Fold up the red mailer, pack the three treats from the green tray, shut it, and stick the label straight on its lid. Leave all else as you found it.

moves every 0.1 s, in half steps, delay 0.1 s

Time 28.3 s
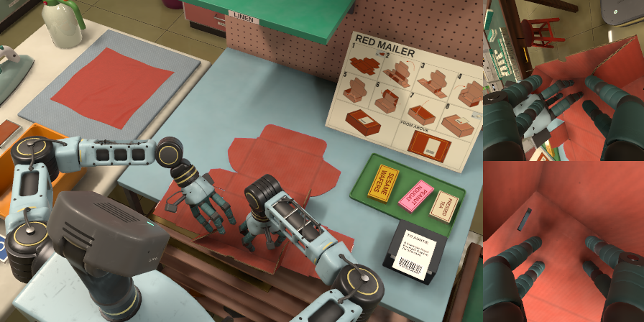C553 R503795409500600500402500482052t519466631i519534631m481534631r481466631e545737345 L475770409550570450450571550051t518534631i519466631m481466631r481534631e372725426

Rr500499500
Lt500500499
Lt500500499
hold
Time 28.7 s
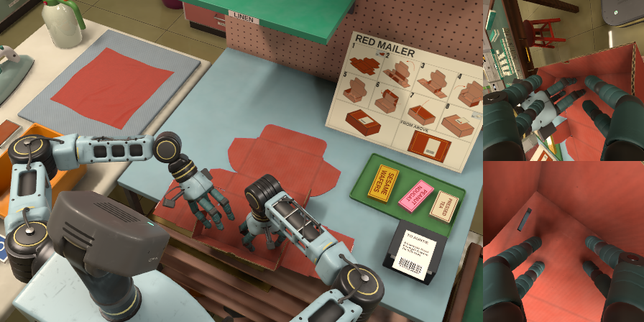C553 R503795409500600500402500482052t519466631i519534631m481534631r481466631e545737345 L475769410550570449451572549051t518534631i519466631m481466631r481534631e372724426

hold
hold
L503500501
Rm500502500
hold
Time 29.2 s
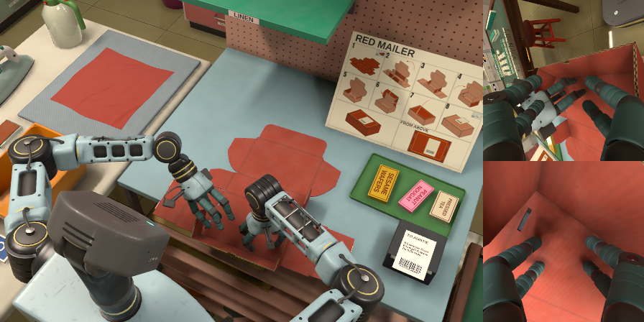C553 R503795409500600500402500482052t519466631i519534631m481534631r481466631e545737345 L475769410550570449451572549051t518534631i519466631m481466631r481534631e372724426

L503500501
Rt500500501r500498500
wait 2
Ri500501500r500499500 L492496514501490502500
Rr500501500 L484492531503482505500
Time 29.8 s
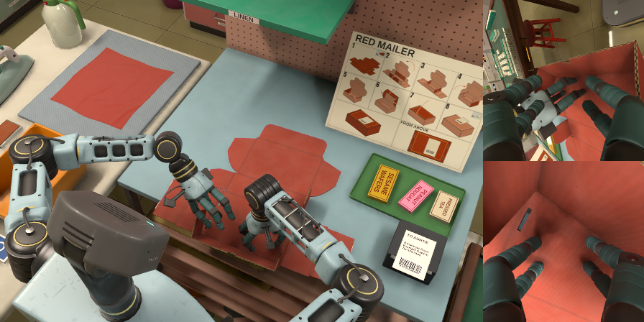C553 R503795410500600500402500482052t519466631i519534631m481534631r481465631e544737345 L475769410550570449451572549051t518534631i519466631m481466631r481534631e372724426

L474488557504470507500
L467486575505462508500e456472487
R501518494510500496500i500501501 L463490595504456507500
R500516493519500493500t499500500 L463494609506454506500
